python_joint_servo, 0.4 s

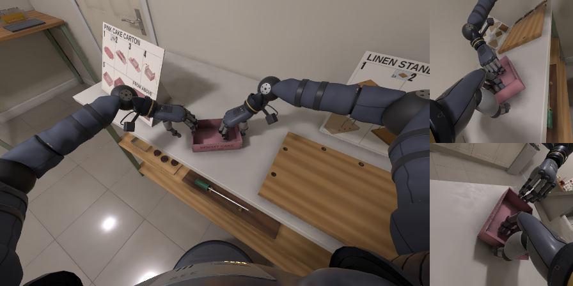R joints 86 39 -101 88 116 -53 -55, 529 -109 17, 1 -5 -100, -2 100 -5, 38, tips 15 20 124, 21 74 124, 4 72 124, -12 69 121, -27 71 109. L joints 61 41 -65 89 110 -60 -56, 528 75 53, 1 -28 -96, -2 96 -28, 38, tips 15 -21 124, 21 -73 125, 4 -74 123, -13 -74 121, -27 -76 109. Torso joints 693. Base. Head -4 53. Camera 119 -5 517, 61 -4 -79, -7 -100 0
right.servo_j([1.498, 0.683, -1.767, 1.528, 2.019, -0.919, -0.963])
right.gripper.move(0.038)
right.move_thumb(0.015, 0.020, 0.124)
right.move_index(0.021, 0.074, 0.124)
right.move_middle(0.004, 0.072, 0.124)
right.move_ring(-0.012, 0.069, 0.121)
right.move_little(-0.027, 0.071, 0.109)
left.servo_j([1.061, 0.707, -1.131, 1.554, 1.916, -1.040, -0.982])
left.gripper.move(0.038)
left.move_thumb(0.015, -0.021, 0.124)
left.move_index(0.021, -0.073, 0.125)
left.move_middle(0.004, -0.074, 0.123)
left.move_ring(-0.013, -0.074, 0.121)
left.move_little(-0.027, -0.076, 0.109)
torso.move(0.693)
base.move(0.000, 0.000, 0.000)
head.move(-0.072, 0.919)

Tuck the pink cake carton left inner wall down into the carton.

right.servo_j([1.515, 0.685, -1.773, 1.534, 2.004, -0.938, -0.933])
right.gripper.move(0.047)
right.move_thumb(0.015, 0.015, 0.124)
right.move_index(0.021, 0.080, 0.126)
right.move_middle(0.004, 0.079, 0.125)
right.move_ring(-0.012, 0.079, 0.121)
right.move_little(-0.027, 0.079, 0.110)
left.servo_j([1.090, 0.696, -1.151, 1.552, 1.886, -1.065, -0.938])
left.gripper.move(0.061)
left.move_thumb(0.015, -0.010, 0.124)
left.move_index(0.021, -0.087, 0.125)
left.move_middle(0.003, -0.087, 0.127)
left.move_ring(-0.013, -0.083, 0.121)
left.move_little(-0.027, -0.084, 0.109)
torso.move(0.691)
